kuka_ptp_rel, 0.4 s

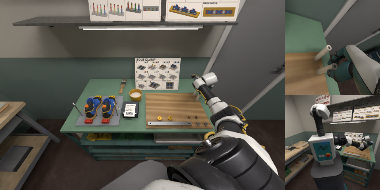R joints 14 57 56 26 -59 51, 364 -770 117, 0 0 -100, 34 -94 0, 12, tips 14 33 124, 24 59 125, 6 61 125, -10 40 59, -21 40 53. Torso joints 455. Base. Head -30 45. Camera 61 -48 710, 61 -35 -71, -50 -87 0

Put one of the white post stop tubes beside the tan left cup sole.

PTP_REL {A1 -1.88, A2 2.93, A3 5.64, A4 2.88, A5 -4.19, A6 0.99}
GRIP(0.1)
SET_ring({ring_x -0.9, ring_y 0.7, ring_z -1.4})
